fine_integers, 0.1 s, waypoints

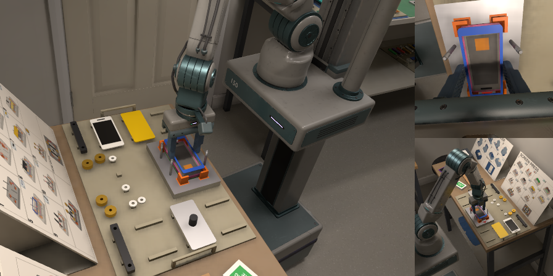R 454 112 65, 0 -1 -100, 99 -11 0, 57. Base. Camera 878 689 746, -49 -57 -66, -83 54 14
45358,11212,6481,23356,20926,-21,5744,0,0,0

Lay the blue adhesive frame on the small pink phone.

45376,11234,5299,23392,20953,77,5457,26,-1,0
